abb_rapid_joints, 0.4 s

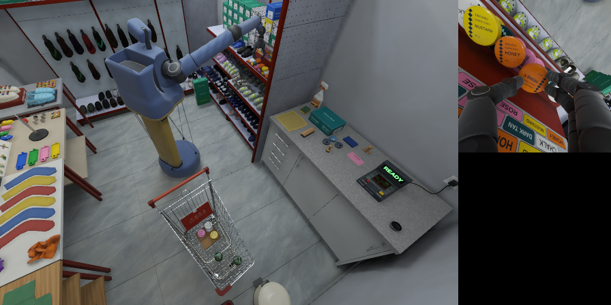R joints 117 29 -138 47 -79 39 3, 990 -542 1215, 4 0 -100, -17 99 -1, 41, tips 0 -32 177, 15 31 178, -15 31 178. Torso joints 772. Base. Camera -902 -1333 2178, 52 31 -80, 53 -85 2
MoveAbsJ [117.0,29.3,-138.1,47.0,-78.8,38.9,2.8], vmax, fine, tool0;
g_MoveTo 41.2;
Set_thumb [0.0,-32.4,176.5];
Set_index [15.2,31.2,178.2];
Set_middle [-15.2,31.3,178.1];
Set_torso [772.4];
Set_base [0.0,0.0,0.0];

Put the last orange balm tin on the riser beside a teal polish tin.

MoveAbsJ [116.3,30.8,-136.8,49.4,-77.6,36.8,4.5], vmax, fine, tool0;
g_MoveTo 26.5;
Set_thumb [0.0,-19.6,172.6];
Set_index [15.2,21.3,175.4];
Set_middle [-15.2,21.4,175.2];
